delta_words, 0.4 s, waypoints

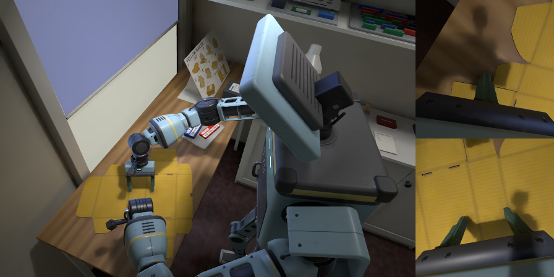R -196 967 571, 2 93 -38, -100 -1 -7, 80. L -187 965 362, -20 98 -6, -6 5 100, 0. Base. Camera 987, 6 74 67, 100 -8 0

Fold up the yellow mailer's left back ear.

R down 13 tipaway 0 L down 9 B500500500
